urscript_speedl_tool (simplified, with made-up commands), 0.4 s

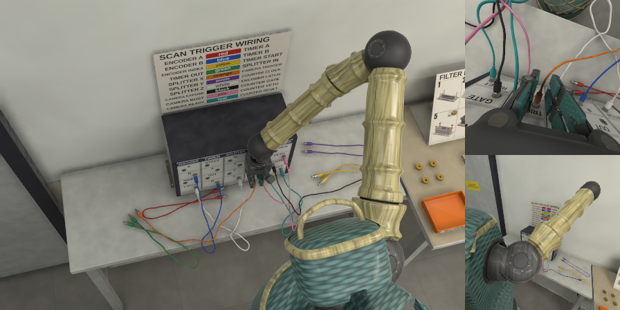R 131 1612 816, -1 100 2, -97 0 -25, 21. Base. Camera 1729, 3 87 49, 100 -3 0

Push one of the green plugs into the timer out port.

speedl(in_tool([0.060, 0.076, -0.105, -0.01, 0.00, -0.03]), a=5)
rq_move(206)
set_base([0.000, 0.000, 0.000])
